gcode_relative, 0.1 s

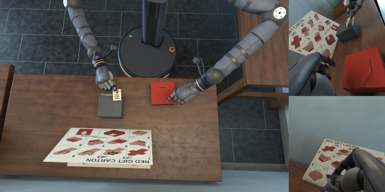R 573 18 122, 46 71 -54, 61 19 77, 0, tips 15 40 124, 17 51 125, 6 45 64, -10 43 57, -22 41 52. L 495 311 97, 15 -14 -98, -70 68 -21, 59, tips 15 3 124, 15 -97 125, 7 -44 74, -10 -40 66, -22 -39 60. Camera 777 234 1075, -23 -8 -97, -33 94 0

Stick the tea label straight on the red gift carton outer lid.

T1 G91 G1 X-8.1 Y21.0 Z-1.8
T1 M100 (thumb) -0.1 1.4 -0.6
T1 M100 (index) -0.1 -1.5 -0.9
T2 G91 G1 X-0.4 Y-2.7 Z-1.7 A0.0 B0.0 C0.0 S58.8
